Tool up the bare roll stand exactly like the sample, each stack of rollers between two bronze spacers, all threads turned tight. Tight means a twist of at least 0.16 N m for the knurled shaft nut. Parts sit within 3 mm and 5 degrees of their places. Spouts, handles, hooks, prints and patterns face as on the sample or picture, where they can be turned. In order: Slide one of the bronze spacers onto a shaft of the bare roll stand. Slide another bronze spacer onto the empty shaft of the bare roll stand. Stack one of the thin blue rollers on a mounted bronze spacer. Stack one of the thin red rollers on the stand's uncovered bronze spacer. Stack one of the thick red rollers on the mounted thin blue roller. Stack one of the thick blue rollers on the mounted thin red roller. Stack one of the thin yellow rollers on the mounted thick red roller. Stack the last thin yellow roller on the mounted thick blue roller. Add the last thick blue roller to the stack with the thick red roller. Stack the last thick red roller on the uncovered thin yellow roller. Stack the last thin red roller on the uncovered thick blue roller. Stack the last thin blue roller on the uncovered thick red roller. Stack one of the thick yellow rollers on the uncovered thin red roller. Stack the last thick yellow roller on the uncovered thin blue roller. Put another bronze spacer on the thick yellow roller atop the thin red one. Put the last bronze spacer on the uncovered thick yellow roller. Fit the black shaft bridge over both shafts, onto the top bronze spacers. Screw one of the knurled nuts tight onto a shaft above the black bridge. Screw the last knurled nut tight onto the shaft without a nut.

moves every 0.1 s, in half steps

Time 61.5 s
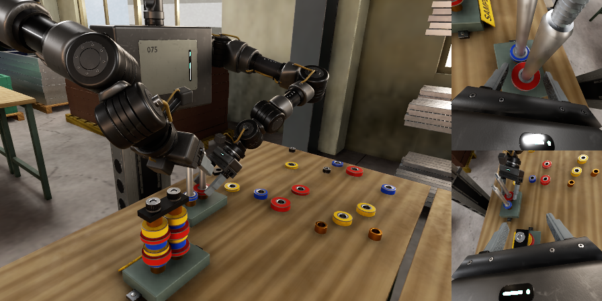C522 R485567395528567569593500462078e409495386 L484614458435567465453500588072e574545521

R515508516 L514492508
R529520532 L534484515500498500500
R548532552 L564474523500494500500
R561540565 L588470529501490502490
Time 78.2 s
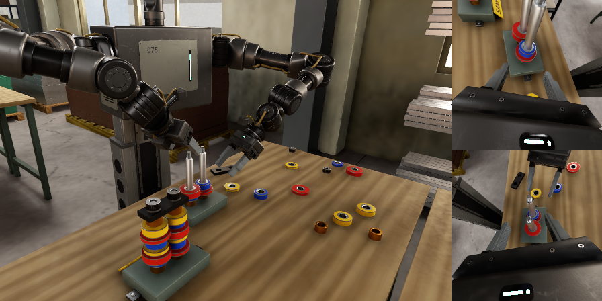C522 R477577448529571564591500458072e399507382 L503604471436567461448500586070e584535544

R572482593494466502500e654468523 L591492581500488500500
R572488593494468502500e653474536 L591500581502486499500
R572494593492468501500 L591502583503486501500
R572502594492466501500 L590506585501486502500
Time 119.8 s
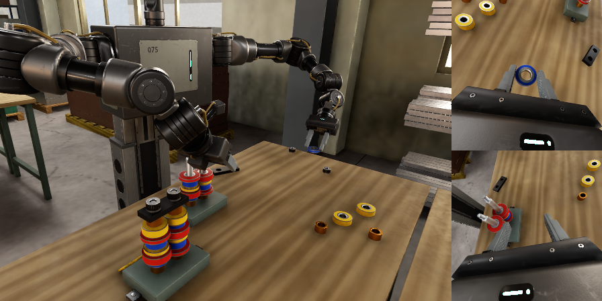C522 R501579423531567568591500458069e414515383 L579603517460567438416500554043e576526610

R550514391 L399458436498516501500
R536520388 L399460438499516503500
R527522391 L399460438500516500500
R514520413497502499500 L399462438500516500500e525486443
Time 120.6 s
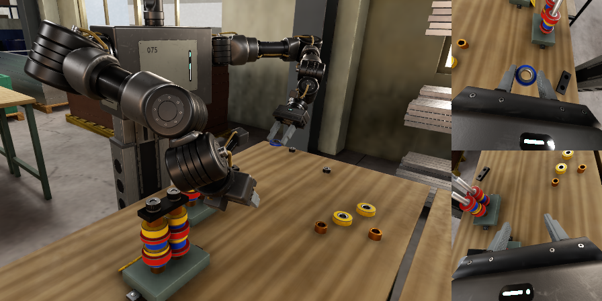C522 R510584394533567567590500457069e433515388 L540588492448568447429500570043e584522589

L399466438498514501500
L399468438500516500500
L398464434500516500500
L397468437500516500500
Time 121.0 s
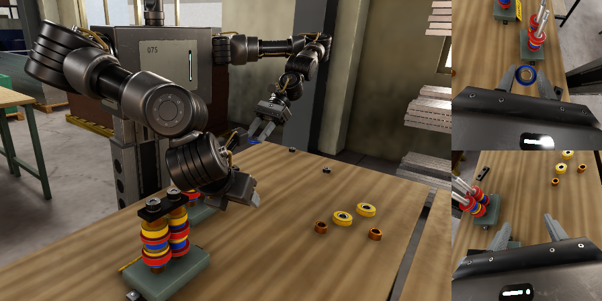C522 R510584394533567567590500457069e433515388 L521582480443567453436500577043e587518567

L397468437500516500500e492478372
L397470437498516501500e480476369
L399472436498514501500e470476370
L399478436500514500500
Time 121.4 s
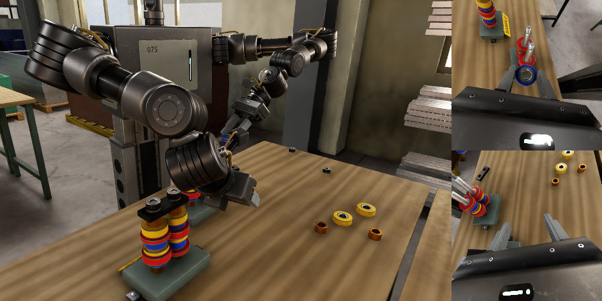C522 R510584394533567567590500457069e433515388 L501576467438567459445500583043e584514542

L404484440500514500500
L425498454500512500500
L451508472
L478510487499504503500
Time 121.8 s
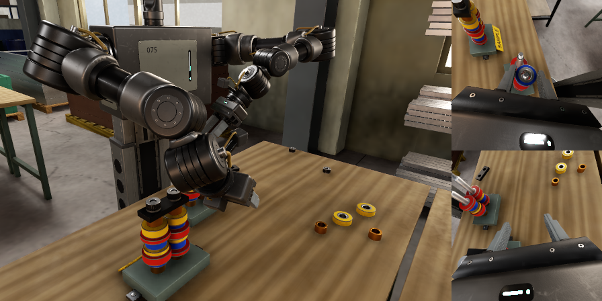C522 R510584394533567567590499457069e433515388 L485575458436568464452500587043e576513523

hold
L501500502500500500500
hold
hold
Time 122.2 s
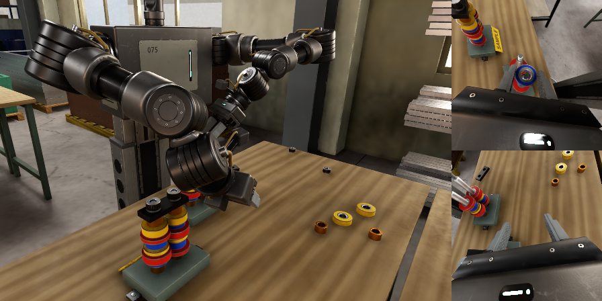C522 R510584394532567567590500457069e433515388 L485576457435567464452500588043e576514522

hold
L500500500
hold
R501502502
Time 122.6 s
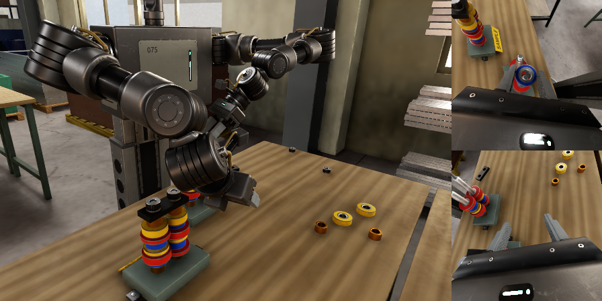C522 R510584394533567567590500457069e433515388 L484576457435567464452500588043e576514521

R501502502
hold
hold
L499508503
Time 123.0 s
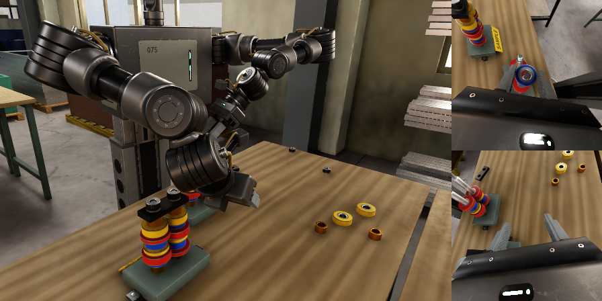C522 R510584394533567567590499457069e433515388 L484576457435567464452500588043e576514521

L500516504498502501500
L500526504
L501530502
L501534502e499520496
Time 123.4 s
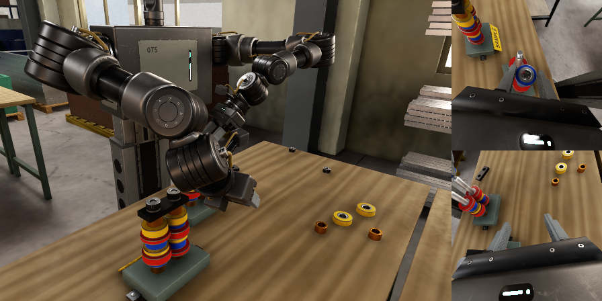C522 R510584394533567567590499457069e433515388 L484580458435567464453501588043e576518522

L500538500
L500550500
L500564500
L500560500
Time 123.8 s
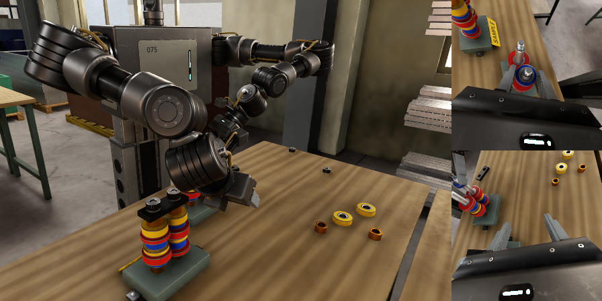C522 R510584394533567567590499457069e433515388 L484590458435567465453500588043e576525521

L501548502
L503532501
L500522500500500500513
L500512500
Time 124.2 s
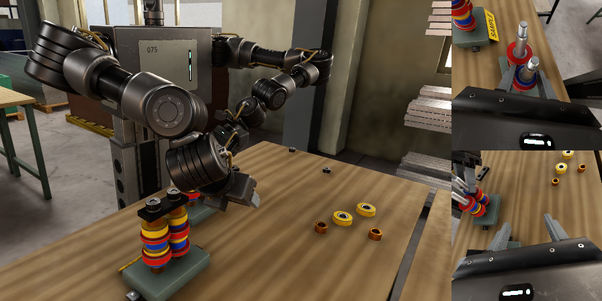C522 R510584394533567567590499457069e433515388 L484597458435567464453501588046e576531521

hold
hold
hold
hold
R517504511500506500500 L515492507
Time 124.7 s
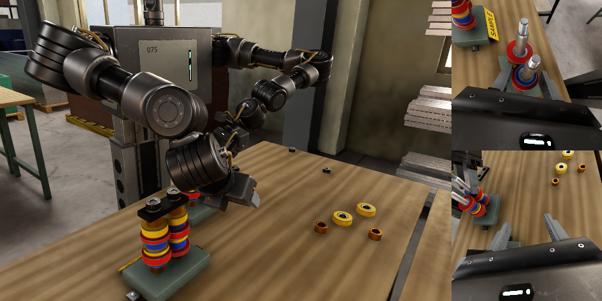C522 R510584394533567567590499456069e433515388 L484598458435567465453500588056e576532521

R539510524500512500500 L534484515
R562518539500522500500 L563478525
R577524550500528500500 L584478534500500500514e534468573
R588528556500532500500 L602482536e535464587
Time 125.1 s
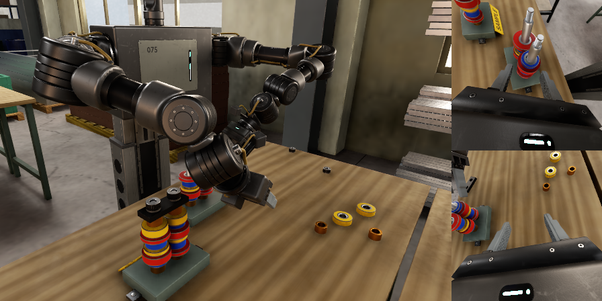C522 R522588402542567561583500444069e434520388 L497594463435567464453501588064e581528530

R595528558500534500500 L610490535
R600530560500536500500 L613496532
R600532560500536500500 L615502531
R601534562500536500500 L614504529
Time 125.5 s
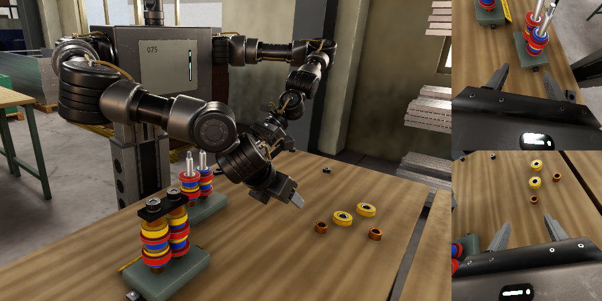C522 R541594413554567550568500426069e440530391 L519593469435567464453501588070e586523548

R597534559499536498500 L614508529
R597534559499536498500 L611510526
R597536559499538498500 L613514527
R597538559500538500500 L612514526
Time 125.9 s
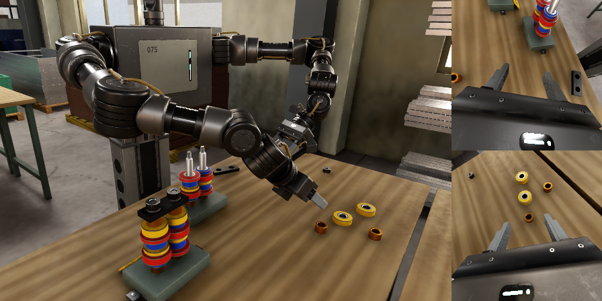C522 R560601424565567536548500412069e451538399 L541595475435567464453501588070e587522558

R597540559500536500500 L615516527e501486519
R595542558500536500500 L612518526
R592544557499536498500 L610518524
R589548554499534498500 L605518522
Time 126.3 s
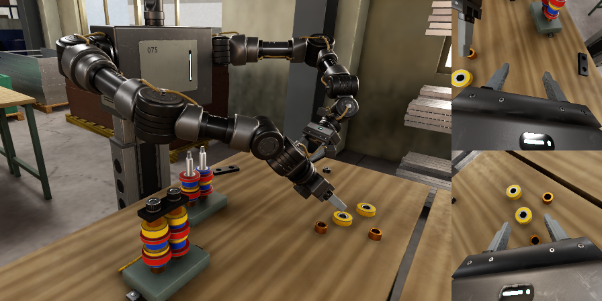C522 R578609436572567520527501404069e466546413 L563599479434567464453501588070e587521561

R581552550498530501500 L598518521
R558548536498522501500 L579514517
R535540523497514499500 L558510512
R513526506499508498500 L530506506
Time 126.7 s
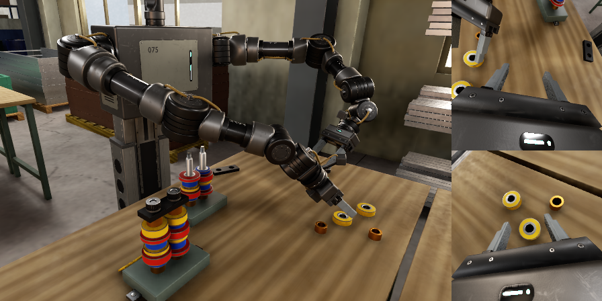C522 R589618442574567510514500401069e477552431 L578601483434566464453501588070e587521557

hold
R499500498
hold
hold
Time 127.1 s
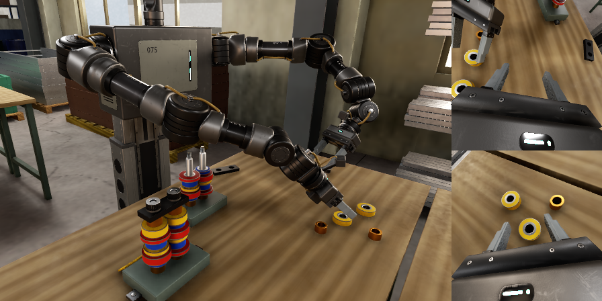C522 R589618442574567510513500401069e477553433 L578601483435567465453501588070e587521557

hold
R499510498
R499520496
R497528499
